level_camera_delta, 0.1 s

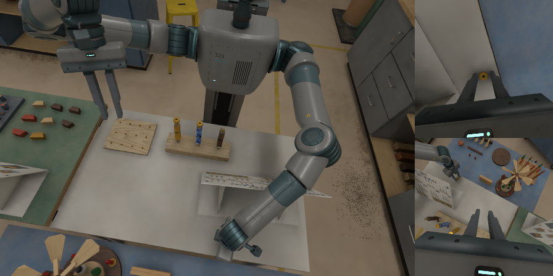R -214 467 349, 8 92 -38, -98 0 -20, 25. L 122 919 90, 0 100 0, -32 0 -95, 39. Base. Camera 1756, 6 85 52, 100 -7 0

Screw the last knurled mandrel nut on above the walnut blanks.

R500500500500500500500 L500502500 B500500500
